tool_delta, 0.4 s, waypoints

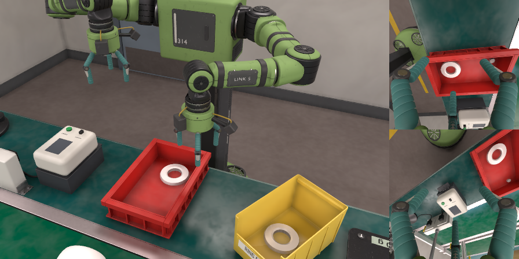R -249 469 917, 0 100 0, 92 0 -39, 102. L 8 604 740, 0 100 0, -1 0 -100, 102. Camera 760, 0 58 81, 100 0 0

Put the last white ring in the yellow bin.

R500500500500500500501 L433447554501499523500
